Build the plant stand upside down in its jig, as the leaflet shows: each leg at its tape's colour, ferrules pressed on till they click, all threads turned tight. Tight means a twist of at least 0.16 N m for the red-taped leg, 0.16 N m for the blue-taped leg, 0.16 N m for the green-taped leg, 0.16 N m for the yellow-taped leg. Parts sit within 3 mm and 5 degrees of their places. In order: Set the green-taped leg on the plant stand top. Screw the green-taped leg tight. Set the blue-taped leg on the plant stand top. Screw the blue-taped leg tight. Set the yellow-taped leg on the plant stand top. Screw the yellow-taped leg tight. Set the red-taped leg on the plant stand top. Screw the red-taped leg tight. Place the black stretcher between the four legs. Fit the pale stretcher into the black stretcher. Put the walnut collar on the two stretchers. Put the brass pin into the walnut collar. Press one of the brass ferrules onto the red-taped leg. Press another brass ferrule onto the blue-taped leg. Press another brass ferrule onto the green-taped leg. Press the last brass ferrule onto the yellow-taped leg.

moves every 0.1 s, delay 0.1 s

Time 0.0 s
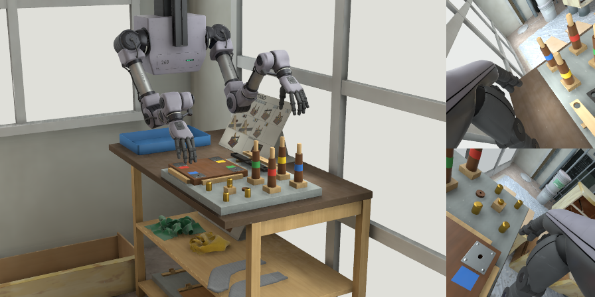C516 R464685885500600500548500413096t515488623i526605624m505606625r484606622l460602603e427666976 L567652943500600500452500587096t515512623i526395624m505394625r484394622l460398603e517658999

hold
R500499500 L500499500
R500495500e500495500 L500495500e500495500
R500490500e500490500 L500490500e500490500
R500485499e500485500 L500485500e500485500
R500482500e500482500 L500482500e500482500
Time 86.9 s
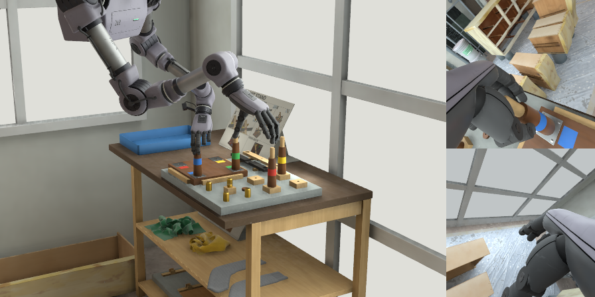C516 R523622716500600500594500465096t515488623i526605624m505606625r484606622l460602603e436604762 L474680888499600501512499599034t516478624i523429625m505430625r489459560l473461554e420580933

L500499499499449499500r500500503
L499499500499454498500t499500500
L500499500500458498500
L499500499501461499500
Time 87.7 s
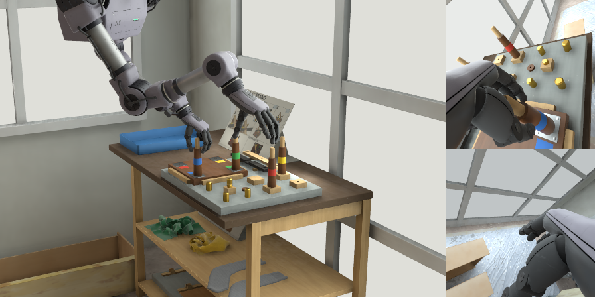C516 R523622716500600500594500465096t515488623i526605624m505606625r484606622l460602603e436604762 L474680888499600500404499526034t515478624i523429625m505429625r489460566l473463559e388585913

L501500499501458499500
L500500499501452499500
L501500500501446499500
L500500500501442500500
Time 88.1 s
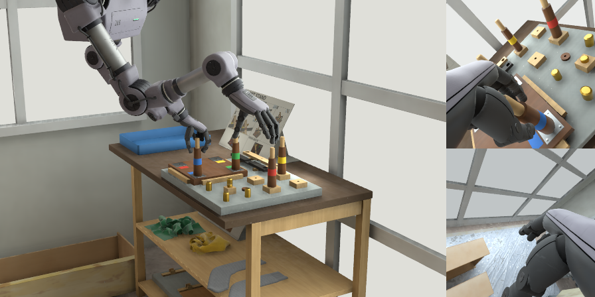C516 R523623716500600500594500465096t515488623i526605624m505606625r484606622l460602603e436604762 L474680888499600500406499466034t515478624i523429625m505429625r489460566l473463559e383591897

L500500500501441500500
L500500500501441500500
L500500500501442501500
L500500499501441501500
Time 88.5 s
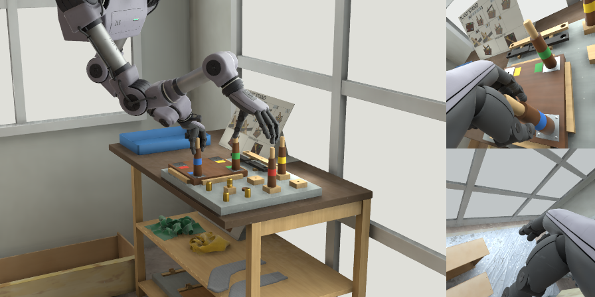C516 R523622716500600500594500465096t515488623i526605624m505606625r484606622l460602603e436604762 L474680888501600499464500407034t515478624i523429625m505429625r489460566l473463559e390602879

L501500499501442501500
L501500500500441501500
L501499500500445502500
L500499500500464502500
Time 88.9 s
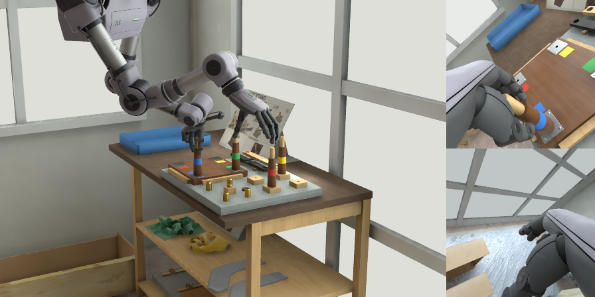C516 R523622716500600500594500465096t515488623i526605624m505606625r484606622l460602603e436604762 L474680888502600500536499407034t515478624i523429625m505429625r489460566l473463559e408610876

L500499500500486502500
hold
hold
Lt500498500i500501500m500502500
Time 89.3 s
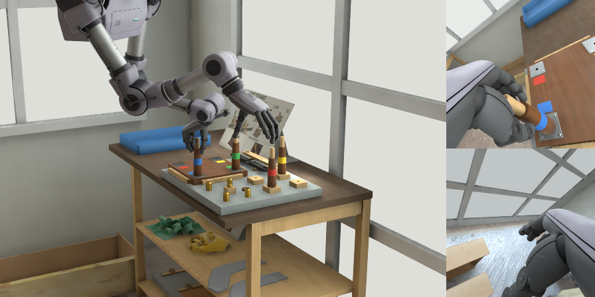C516 R523622716500600500594500465096t515488623i526605624m505606625r484606622l460602603e436604762 L474680888500600500572500430034t515478624i523429625m505429625r489460566l473463559e415611879

Lt500495500i500504500m500505500
L500500500500501500500m500505500
Lt500496500i500504500m500505500
L500500500500502500500t500496500i500504500m500505500
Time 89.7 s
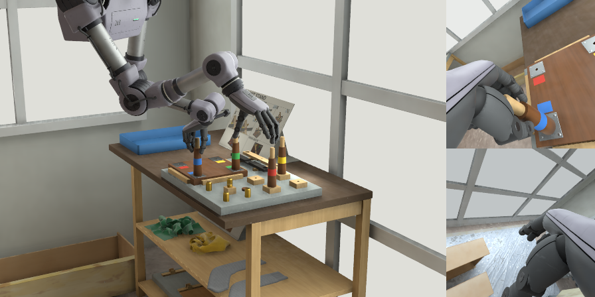C516 R523622716500600500594500465096t515488623i526605624m505606625r484606622l460602603e436604762 L474680888500600500571500430027t515474624i522432625m505433625r489460566l473463559e415611879

L500500500500504500500t500496500i500504500m500505500
L500500500500511500500t500499500i500499500m500501500
L500501500500521500500t501486496i500506498m500506497r500500499l500500499
L500501500500534500500t503473490i499512496m500513494r500500497l500500498
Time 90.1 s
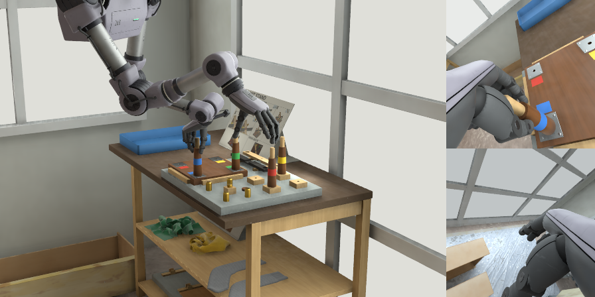C516 R523622716500600500594500465096t515488623i526605624m505606625r484606622l460602603e436604762 L474680888500600500565500424023t515473625i522434625m505436626r489460566l473463559e413611878

L500500501500545500500t504464484i499518494m500518491l500500497
L500500501500550499500t503466485r500500497
L500500501500552499500t503466485i499518494r500500497l500500498
L501500501500551499500l500500498
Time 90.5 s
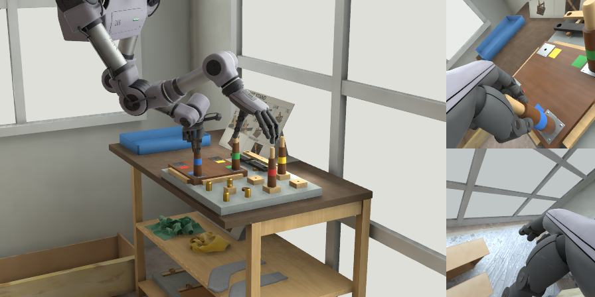C516 R523622716500600500594500465096t515488623i526605624m505606625r484606622l460602603e436604762 L474680888499600500520500402019t515470624i522435625m505437625r489460563l473463557e400608875

L501500501500551499500r500500497l500500498
L501500501499551499500
L501500500499552499500r500499497l500499498
L501500500499552499500
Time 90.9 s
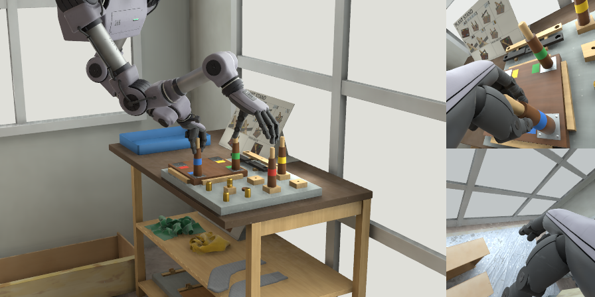C516 R523623716500600500594500465096t515488623i526605624m505606625r484606622l460602603e436603762 L474680888499600500440500420019t514471624i522435625m505437625r489460559l473463554e386599883

L501500500499552499500
L500500500499550500500r500499499l500499499
L500500500499549500500
L501500500499543500500
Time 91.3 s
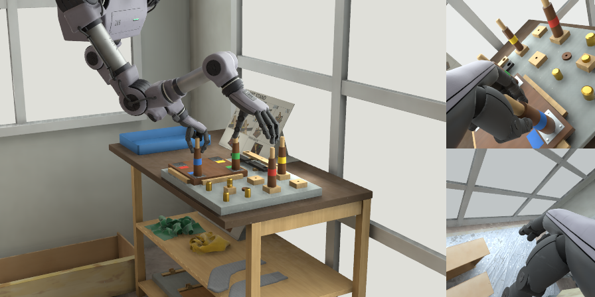C516 R523623716500600500594500465096t515488623i526605624m505606625r484606622l460602603e436603762 L474680888499600501403500474019t514470624i522435625m505437625r488459557l473462553e384589901

L501500500499539500500t505466485r500499499l500499499
L501500500499538500500
L501500500499538500500
L501500500499539501500
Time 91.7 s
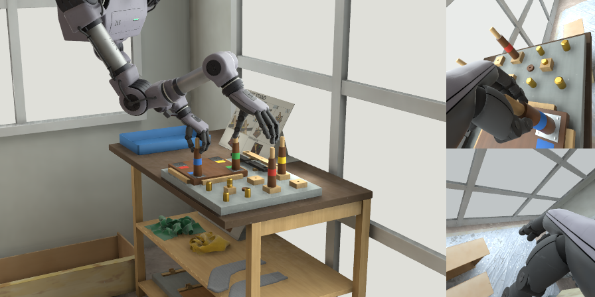C516 R523622716500600500594500465096t515488623i526605624m505606625r484606622l460602603e436603762 L474680888500600501409500541019t515470624i522435625m505437625r488457556l472460551e390584916

L500500499500541501500
L500500499500544501500
L500500499499544501500
L500500499499538502500
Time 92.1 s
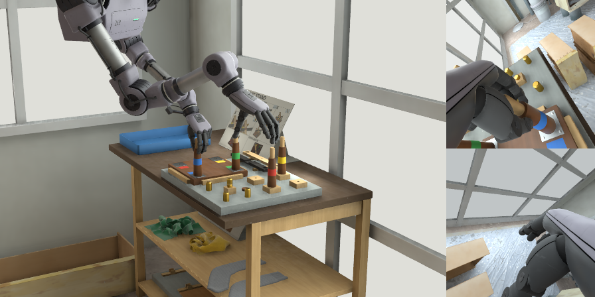C516 R523622717500600500594500465096t515488623i526605624m505606625r484606622l460602603e436603762 L475680888501600501448499585019t515470624i522435625m505437625r488457555l472460551e407578931

L500500499499534502500
L500500499499531501500
L500500499500530501500
L500500499500531501500
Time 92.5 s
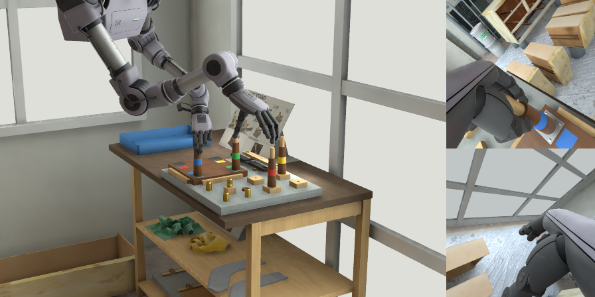C516 R523622716500600500594500465096t515488623i526605624m505606625r484606622l460602603e436604762 L475680888501600500492500600019t515470624i522435625m505437625r488457555l472460551e419579934

L500500499500531501500
L499500499500530501500
L499500499500531501500
L499500499500531501500
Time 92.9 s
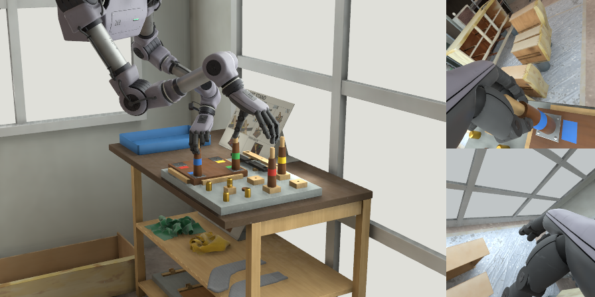C516 R523622716500600500594500465096t515488623i526605624m505606625r484606622l460602603e436604762 L475680888501600500541500591019t515470624i522435625m505437625r488457555l472460551e424586929

L499500500501531501500
L499500500501531501500t501466485
L498500500501528501500
L498500501501520501500t498466485
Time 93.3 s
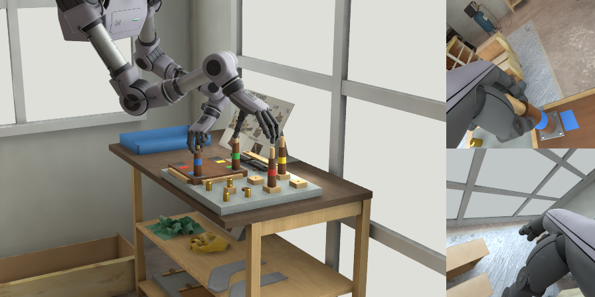C516 R523622716500600500594500465096t515488623i526605624m505606625r484606622l460602603e436604762 L475680888501600499573500569019t519470624i522435625m505438625r488457555l472460551e427595919

L498500501501514501500
L499500501500496500500
L499500501t496466485m500515493
hold
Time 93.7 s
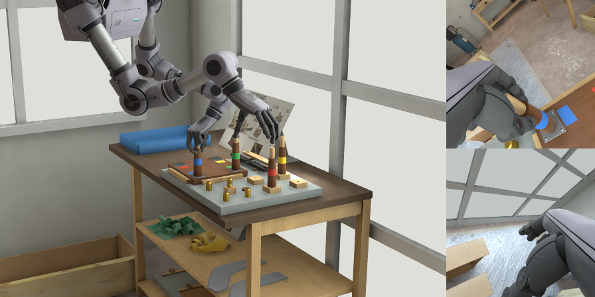C516 R523622716500600500594500465096t515488623i526605624m505606625r484606622l460602603e436604762 L475680888501600499588500548019t520470624i522435625m505439625r488457555l472460551e427599915

hold
hold
Lt498479493i499511497m500510496
L500497500500499500500t499496499i500502499m500502499
L500488500500493500500t500501500i500499500m500499500
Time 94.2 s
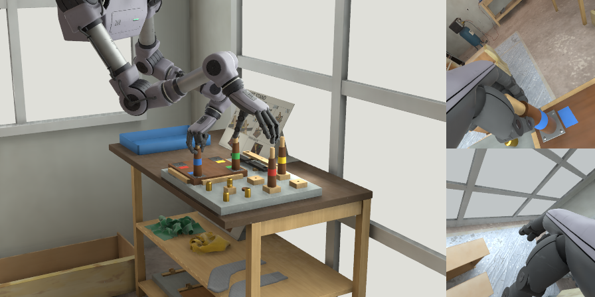C516 R523622716500600500594500465096t515488623i526605624m505606625r484606622l460602603e436604762 L475680888501600499583500555019t518470624i522435625m505438625r488457555l472460551e427598916

L500476500500486500500
L502464502500477500500t501500500i500499500m500499500
L505457502500470500500t500502500i500498500m500497500r500501502l500501501
L522464503499465500500t499505500i501494500m500493500r500501505l500501504
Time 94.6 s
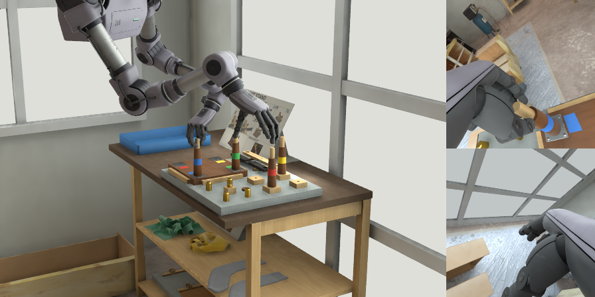C516 R523622716500600500594500465096t515488623i526605624m505606625r484606622l460602603e436603762 L475673888501600499574500567022t517472624i522434625m505437625r488457555l472460551e428586929

L544475504499460500500t498508500i501491500m500490500r500503506l501502505
L560486506499456500500t498509500i501490500m500489500r500502506l500502505
L565494508499456500500t499510500i501489500m500489500r500501505l500501504
L565498509499456499500t499508500m500492500r500500504l500500503
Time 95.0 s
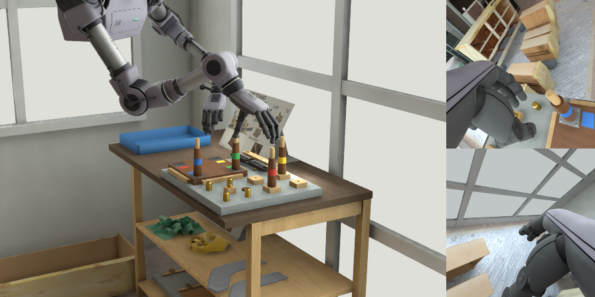C516 R523622716500600500594500465096t515488623i526605624m505606625r484606622l460602603e436604762 L491660890501600501522499597039t516480624i523424625m505427625r489460562l473462556e442563944

L564499509499457499500i500497500
L565499509499457499500i500501500
L565499509500456499500
L565499509501456499500
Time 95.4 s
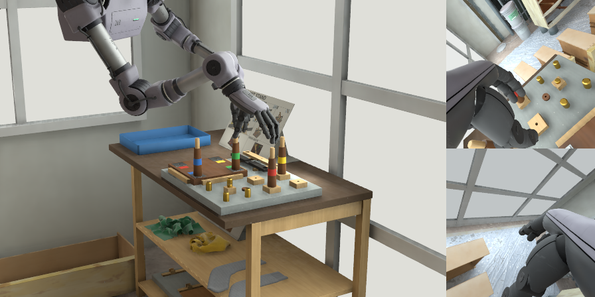C516 R523622716500600500594500465096t515488623i526605624m505606625r484606622l460602603e436604762 L514659894500600500468500595054t515487624i524418625m505419625r489460566l473463559e444570940

L565499509501457499500
L563501508500458498500
L557504508501461498500
L542510506501469499500
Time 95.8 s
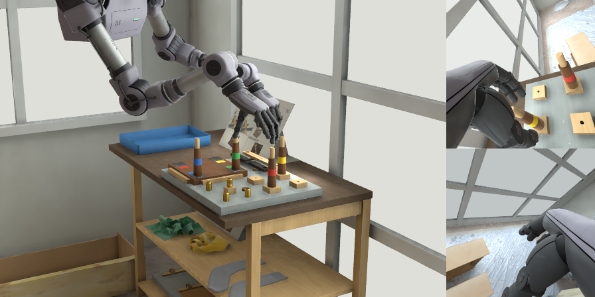C516 R523622716500600500594500465096t515488623i526605624m505606625r484606622l460602603e436604762 L544659898499600500415499552054t515488624i524419625m505419625r489460566l473462559e448588926

L528514503501476499500
L512512501501486499500
hold
hold
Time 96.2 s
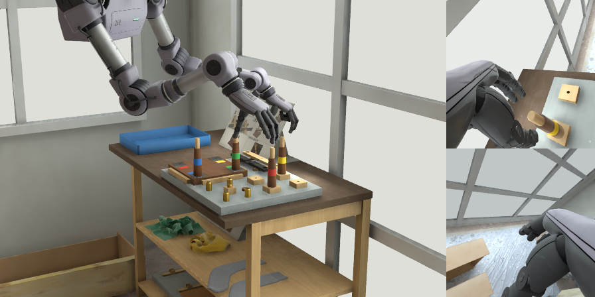C516 R523622716500600500594500465096t515488623i526605624m505606625r484606622l460602603e436604762 L557663900499600499402499520054t515488624i524419625m505419625r489460566l473462559e454598911

hold
L501512500t500499500i500501500m500501500
L501524500t500495500i500505500m500505500
L500534499t500492500i499508500m500508500
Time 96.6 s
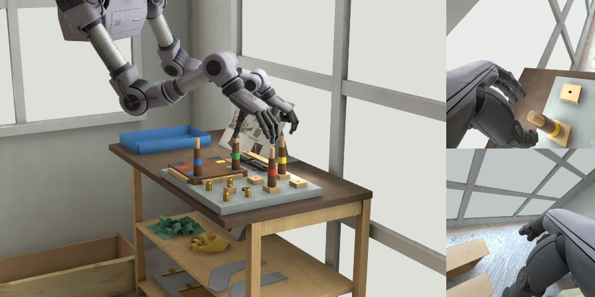C516 R523622716500600500594500465096t515488623i526605624m505606625r484606622l460602603e436604762 L557665900500600500402500519054t515487624i524419625m505419625r489460566l473462559e454599909

L500537500t500489500i499510500m500510500
L500531500t500489500i499510500m500510500
L500521500t500490500i499510500m500511500
L500511500t500497500i500505500m500505500
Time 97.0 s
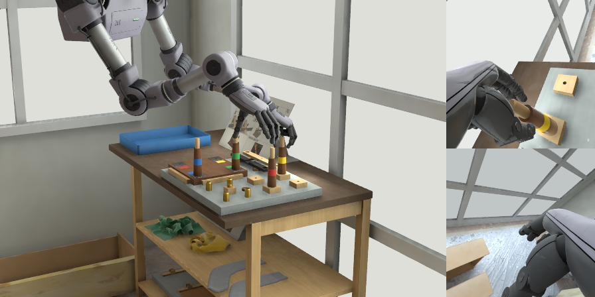C516 R523622716500600500594500465096t515488623i526605624m505606625r484606622l460602603e436604762 L557679900500600500402500519032t515476625i523430625m505430625r489460566l473462559e458603901

Lt500496500m500504500
Lt501493498i500503499m500502499
Lt501486496i500506498m500506497r500500497l500500498
Lt502480493i499510497m500508496
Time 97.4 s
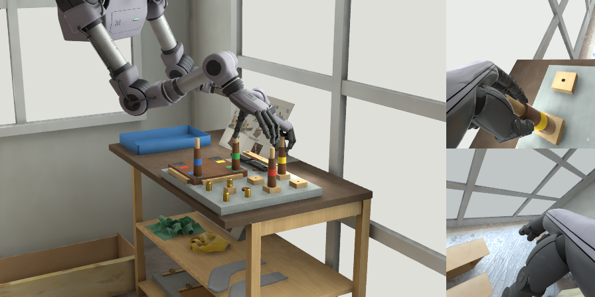C516 R523622716500600500594500465096t515488623i526605624m505606625r484606622l460602603e436604762 L557682900500600500402500519023t515473625i522434625m505436626r489460566l473462559e459603900

Lt502482494r500500497l500500497
Lt502482494i499511497m500509497r500500497
Ll500500498
Lr500500497l500500498
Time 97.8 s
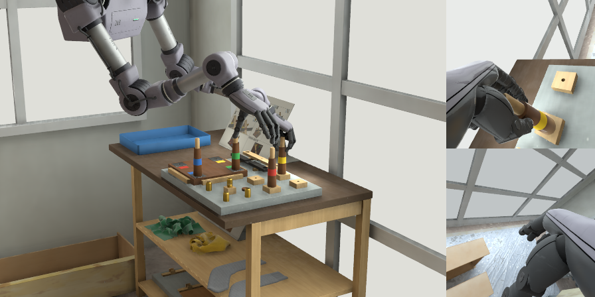C516 R523622716500600500594500465096t515488623i526605624m505606625r484606622l460602603e436604762 L557682900500600500402500519020t515471624i522434625m505437625r489460562l473462556e459603899

hold
L500499500500498500500r500499497l500499498
L500494500500491500500
L500489500500481500500
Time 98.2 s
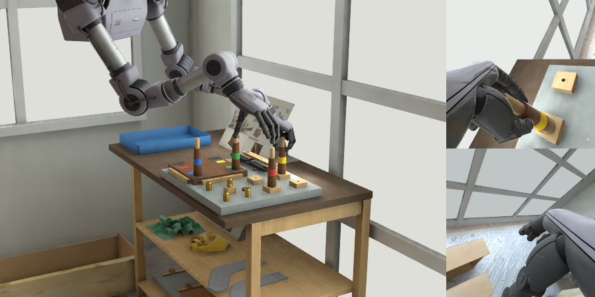C516 R523622716500600500594500465096t515488623i526605624m505606625r484606622l460602603e436604762 L557682900500600500402500517020t515471624i522435625m505437625r489460559l473462554e458603899

L499484500500470500500r500499499l500499498
L498481498500462500500
L492481494501457500500
L487485490501455500500r500499499l500499499
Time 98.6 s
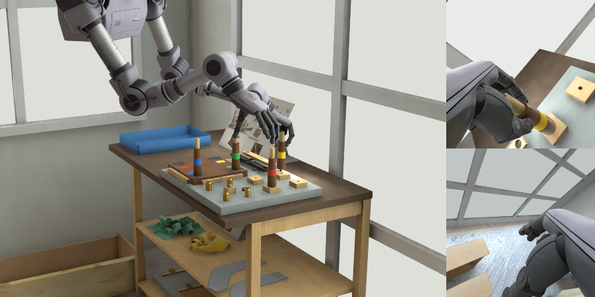C516 R523622716500600500594500465096t515488623i526605624m505606625r484606622l460602603e436604762 L556676900500600500403500478020t515471624i522435625m505437625r488458557l472461552e454606896

L482491488501455500500
L482495488501458500500
L484497490500465500500
L488499493500475500500
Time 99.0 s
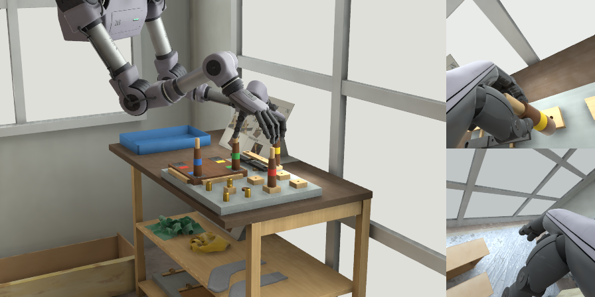C516 R523622716500600500594500465096t515488623i526605624m505606625r484606622l460602603e436604762 L550671895500600500436500423020t515471624i522435625m505437625r488457556l472460551e453610885

L493500496501485501500
hold
hold
hold
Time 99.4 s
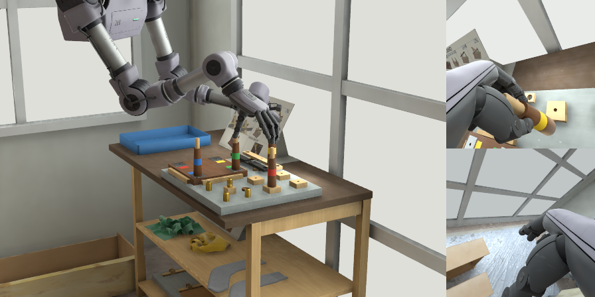C516 R523622716500600500594500465096t515488623i526605624m505606625r484606622l460602603e436604762 L547671893500600501456501410020t515471624i522435625m505437625r488457556l472460551e454610879

B499501500
B494505500
B483513499
B471522499
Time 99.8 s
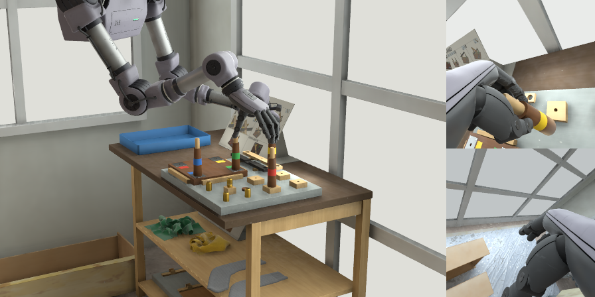C516 R522622717500600500594500465096t515488623i526605624m505606625r484606622l460602603e435604763 L546671894500600501456501410020t515471624i522435625m505437625r488457556l472460551e454610880

B461530498
B455534498
B453536498
B455534498
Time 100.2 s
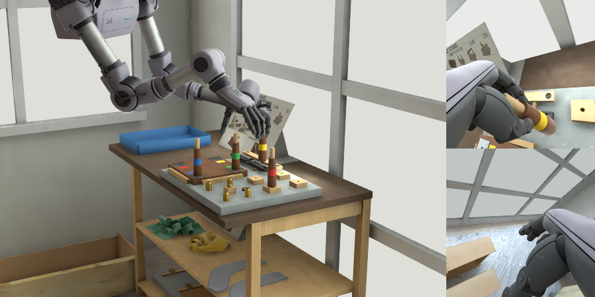C516 R513622730500600500594500465096t515488623i526605624m505606625r484606622l460602603e425603778 L538671907500600501456501410020t515471624i522435625m505437625r488457556l472460551e444610896

B461530498
B471522499
B483513499
B493505500
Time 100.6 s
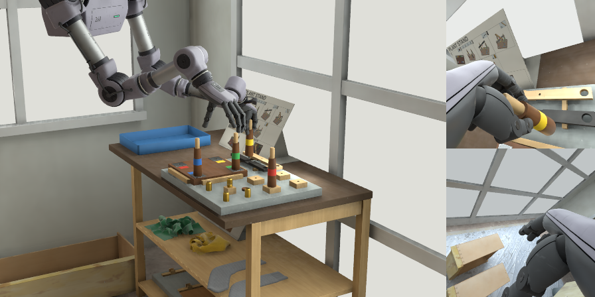C516 R500623751500600500593500464096t515488623i526605624m505606625r484606622l460602603e413604796 L525671927500600501455501411020t515471624i522435625m505437625r488457556l472460551e433610914

hold
hold
hold
hold
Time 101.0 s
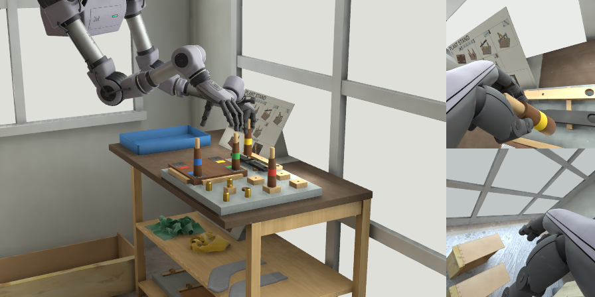C516 R499622752500600500593500464096t515488623i526605624m505606625r484606622l460602603e412604798 L524671928500600501455501411020t515471624i522435625m505437625r488457556l472460551e432610915

hold
L492499504500491500500
L483499509500481500500
L472499515500469500500
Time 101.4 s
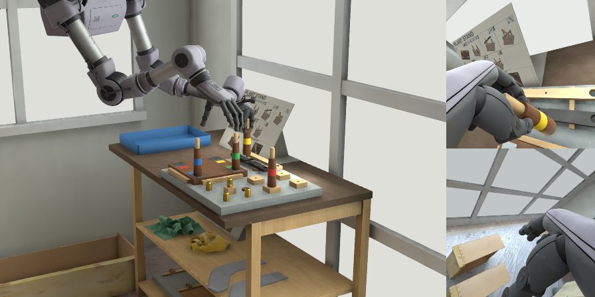C516 R499622752500600500593500464096t515488623i526605624m505606625r484606622l460602603e412604798 L522670930500600501463501407020t515471624i522435625m505437625r488457556l472460551e432610915

L464499520500459500500
L459499523500454500500
L456499524500451500500
L457501523500452501500
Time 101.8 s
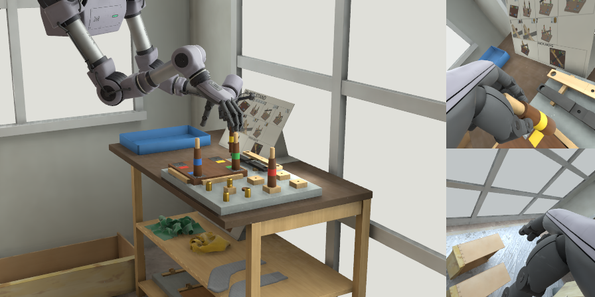C516 R499622752500600500593500464096t515488623i526605624m505606625r484606622l460602603e412604798 L506670938501600500521500402020t515471624i522435625m505437625r488457556l472460551e431610918

L461505521500454501500
L473509515500464501500
L483512510499474501500
L493509504499485501500
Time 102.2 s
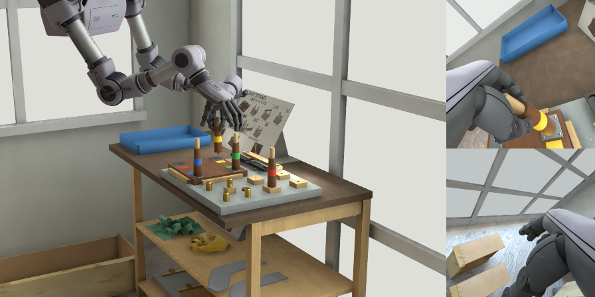C516 R499623752500600500593500464096t515488623i526605624m505606625r484606622l460602603e412604798 L492673945501600501572500431020t515471624i522435625m505437625r488457556l472460551e431608927

hold
hold
hold
hold
L499502500
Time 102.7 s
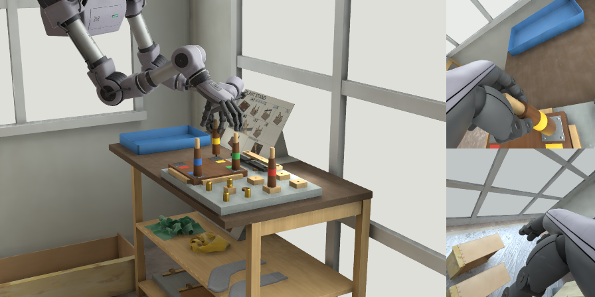C516 R499622752500600500593500464096t515488623i526605624m505606625r484606622l460602603e412604798 L491675946500600500578500437020t515471624i522435625m505437625r488457556l472460551e432607928

L498504501
L498504500
L499503500
L500504500
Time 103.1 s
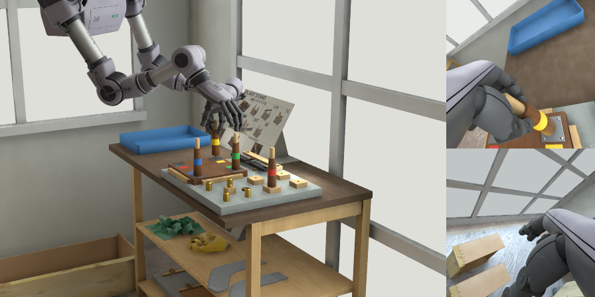C516 R499622752500600500593500464096t515488623i526605624m505606625r484606622l460602603e412604798 L491676946500600500578500437020t515471624i522435625m505437625r488457556l472460551e432607928

L500505500
L500506500
L500506500
L500505500
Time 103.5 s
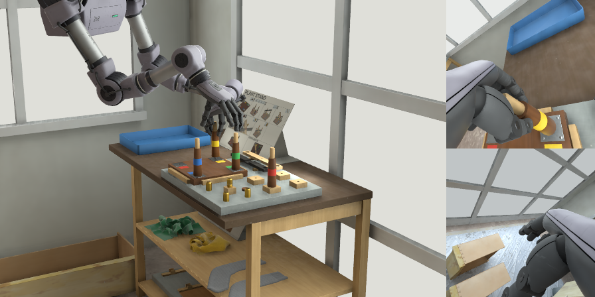C516 R499622752500600500593500464096t515488623i526605624m505606625r484606622l460602603e412604798 L491678946500600500578500437020t515471624i522435625m505437625r488457556l472460551e432607927

L500503500
L500500500
hold
hold
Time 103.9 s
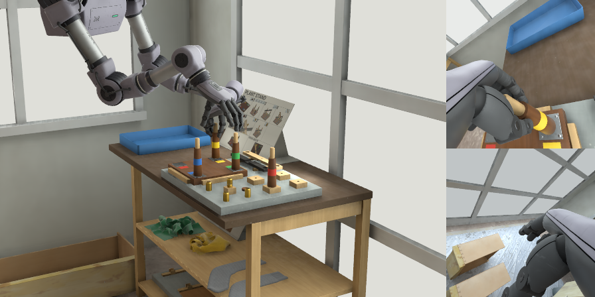C516 R499622752500600500593500464096t515488623i526605624m505606625r484606622l460602603e412603798 L491679946500600500578500437020t515472624i522435625m505438625r488457556l472460551e433608927

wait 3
L500500500500504500500
L500500500500509500500t502478493i499512496m500509496
L500500500500517500500t502477493
L501500499500526500500
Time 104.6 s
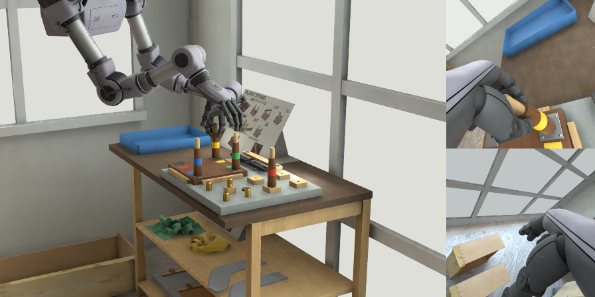C516 R499622752500600500593500464096t515488623i526605624m505606625r484606622l460602603e412604798 L491679946500600500572500430020t515471624i522435625m505438625r488457556l472460551e432608926

L501500499500539499500
L500501500500549499500
L500501500500553499500
L500500500500553500500
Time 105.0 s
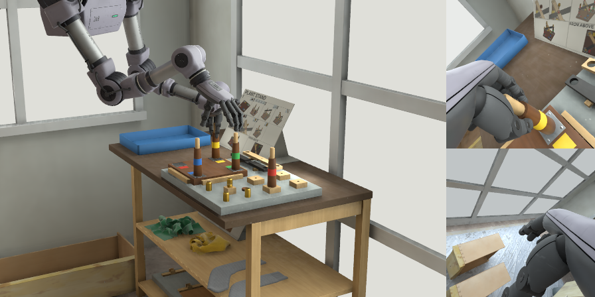C516 R499622752500600500593500464096t515488623i526605624m505606625r484606622l460602603e412603798 L491679946500600500520500402020t515471624i522435625m505437625r488457556l472460551e419610927

L500500500500556500500
L500500500499556499500
L500500501499555499500
L500500500499555499500
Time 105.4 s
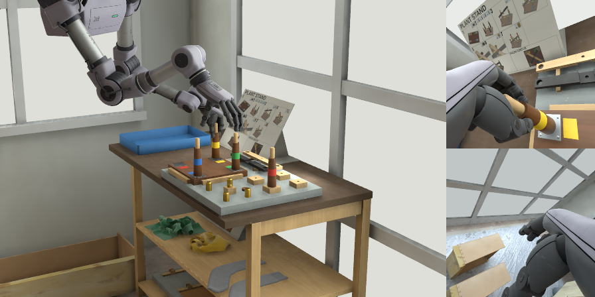C516 R499623752500600500593500464096t515488623i526605624m505606625r484606622l460602603e412604798 L491679946499600500443500418020t515471624i522435625m505437625r488457556l472460551e402606937

L500500500499555500500
L501500500498554500500
L501500500498548500500
L500500500499542499500
